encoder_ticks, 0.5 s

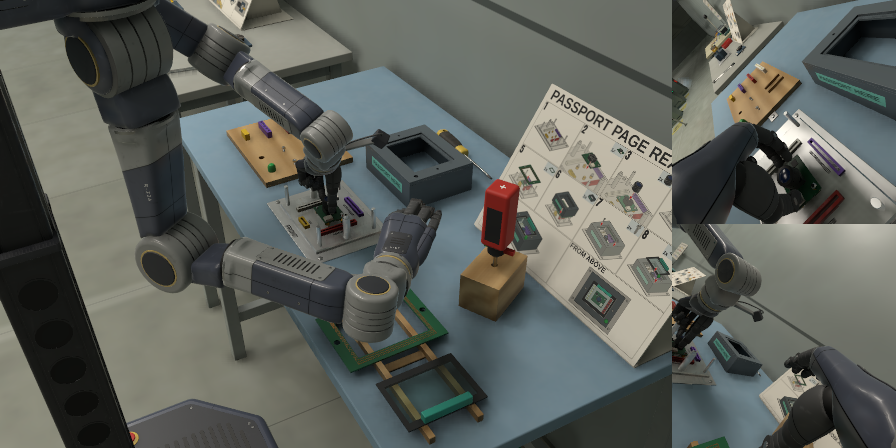R joints 67 10 -16 77 82 -96 -95, 422 -312 148, 48 48 -74, 53 52 67, 96, tips 15 -12 123, 21 106 124, 4 106 125, -13 107 122, -28 104 102. L joints -13 48 -79 55 29 -106 147, 431 4 49, 0 0 -100, -22 -98 0, 36, tips 15 -21 124, 24 -72 125, 7 -72 125, -10 -40 66, -22 -39 59. Torso joints 752. Base. Camera -20 -1079 845, 32 74 -59, 90 -43 -6
2815,2159,1869,2927,2976,954,971,96,15,-12,123,21,106,124,4,106,125,-13,107,122,-28,104,102,1897,2600,1155,2676,2378,837,3717,36,15,-21,124,24,-72,125,7,-72,125,-10,-40,66,-22,-39,59,752,0,0,2048

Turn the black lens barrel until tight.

2816,2158,1870,2928,2976,954,971,96,15,-12,123,21,106,124,4,106,125,-13,107,122,-28,104,102,1814,2623,1300,2514,2441,803,3870,35,15,-22,124,23,-71,125,7,-72,125,-10,-40,66,-22,-40,59,752,0,0,2048
